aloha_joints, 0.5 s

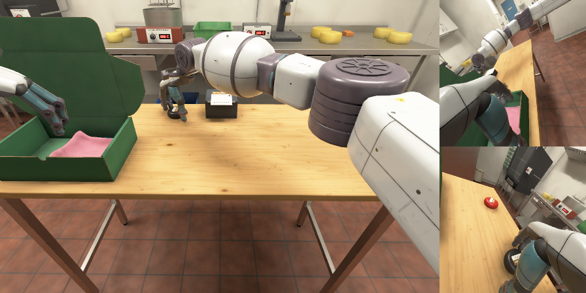R joints 127 4 -94 49 91 -51 5, 989 170 30, 0 1 -100, 75 66 1, 94, tips 21 1 153, 30 115 154, 6 115 154. L joints 120 81 -67 107 116 -76 -36, 635 404 166, 1 0 -100, -45 89 0, 95, tips 21 0 153, 30 -115 154, 6 -115 154. Torso joints 291. Base. Head 0 37. Camera 262 0 414, 80 0 -60, 0 -100 0
[2.086, 1.406, -1.168, 1.874, 2.016, -1.326, -0.627, 0.79, 0.021, 0.000, 0.153, 0.030, -0.115, 0.154, 0.006, -0.115, 0.154, 2.213, 0.070, -1.637, 0.853, 1.581, -0.883, 0.083, 0.79, 0.021, 0.001, 0.153, 0.030, 0.115, 0.154, 0.006, 0.115, 0.154, 0.291, 0.000, 0.000, 0.000, -0.001, 0.650]

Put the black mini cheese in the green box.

[2.086, 1.406, -1.168, 1.873, 2.016, -1.326, -0.627, 0.79, 0.021, -0.001, 0.153, 0.030, -0.115, 0.154, 0.006, -0.115, 0.154, 2.205, 0.071, -1.634, 0.854, 1.572, -0.879, 0.085, 0.74, 0.021, 0.006, 0.153, 0.030, 0.111, 0.154, 0.006, 0.111, 0.154, 0.291, 0.000, 0.000, 0.000, -0.001, 0.649]
